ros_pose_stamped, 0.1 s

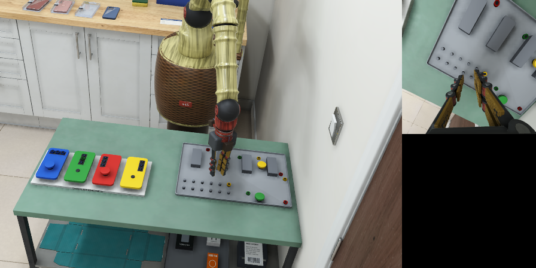R 638 198 103, 1 -1 -100, -62 79 -1, 28. Base. Camera 1853 208 1220, -78 -6 -62, -14 99 9
pose: {position: {x: 0.6384, y: 0.1983, z: 0.1027}, orientation: {x: -0.326, y: 0.945, z: -0.006, w: 0.001}}
gripper: {position: 0.0275}
base: {forward: 0.0000, left: 0.0000, turn_left: 0.000}

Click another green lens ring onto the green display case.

pose: {position: {x: 0.6383, y: 0.2566, z: 0.0999}, orientation: {x: -0.357, y: 0.934, z: -0.003, w: 0.002}}
base: {forward: 0.0001, left: 0.0000, turn_left: 0.000}
